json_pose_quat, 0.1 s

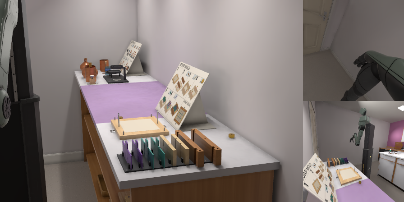R 558 -207 357, 0 0 -100, 100 0 0, 115, tips 19 -13 148, 27 125 149, 5 126 150, -16 126 145. Base. Camera 1254 -298 559, -80 55 -24, 57 82 -1
{"arm": {"position": [0.558, -0.207, 0.357], "rotation": [0.000, -0.707, -0.707, -0.001], "gripper": 0.115, "thumb": [0.019, -0.013, 0.148], "index": [0.027, 0.125, 0.149], "middle": [0.005, 0.126, 0.150], "ring": [-0.016, 0.126, 0.145]}, "base": [0.000, 0.000, 0.000]}

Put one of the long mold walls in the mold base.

{"arm": {"position": [0.560, -0.205, 0.356], "rotation": [0.000, -0.707, -0.707, 0.000]}, "base": [0.000, 0.000, 0.056]}
